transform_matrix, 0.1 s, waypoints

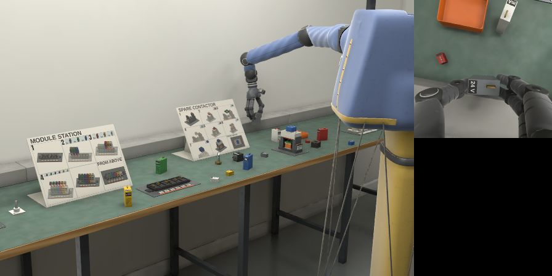R 485 -970 120, -16 13 -98, 62 79 0, 51, tips 0 -36 176, 15 37 178, -15 37 178. Base. Camera 618 2420 853, 5 -97 -25, -100 -5 1
matrix: -0.771 0.618 -0.155 0.485 0.605 0.786 0.126 -0.970 0.200 0.003 -0.980 0.120; gripper: 0.051; thumb: 0.000 -0.036 0.176; index: 0.015 0.037 0.178; middle: -0.015 0.037 0.178
base: 0.000 0.000 0.000

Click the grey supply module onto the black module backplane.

matrix: -0.770 0.618 -0.161 0.485 0.604 0.787 0.130 -0.970 0.207 0.003 -0.978 0.138; gripper: 0.037; thumb: 0.000 0.007 0.156; index: 0.015 0.000 0.166; middle: -0.015 0.000 0.166
base: 0.000 -0.001 0.000
